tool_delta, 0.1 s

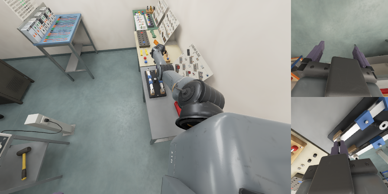R 128 727 776, 0 100 0, -42 0 -91, 9. L -469 705 -243, 0 100 0, 22 0 98, 94. Base. Head -77 60. Camera 1673, 0 87 50, 100 0 0

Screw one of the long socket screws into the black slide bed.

R499499500501500556491 L500500500 B500500500 E500500
